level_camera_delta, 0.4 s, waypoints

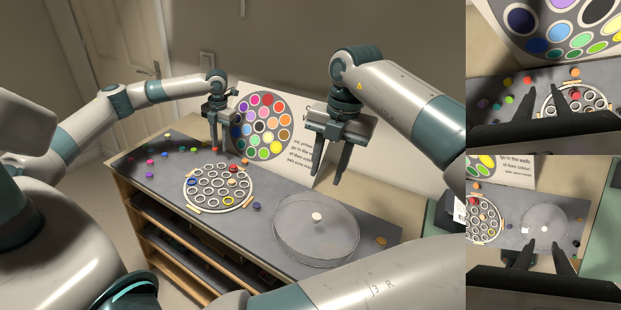R 218 417 466, 0 100 0, 81 0 -58, 44. L -57 583 827, 0 100 -1, 81 0 -58, 40. Base. Camera 664, -1 61 80, 100 1 0

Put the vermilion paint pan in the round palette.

R501499500500500500500 L476515542500500500500 B500500500
